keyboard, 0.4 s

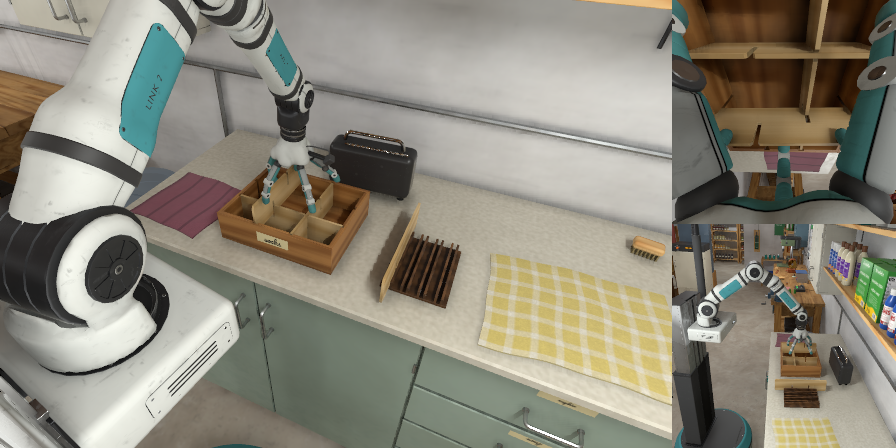R -101 583 844, -7 100 6, -98 -6 -20, 150, tips 0 -119 127, 112 -37 129, 48 69 147, -27 37 150, -81 -24 146. Base. Camera 717, 2 64 76, 100 -2 0

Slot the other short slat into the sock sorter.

> d2 f43 w3 k1 x15
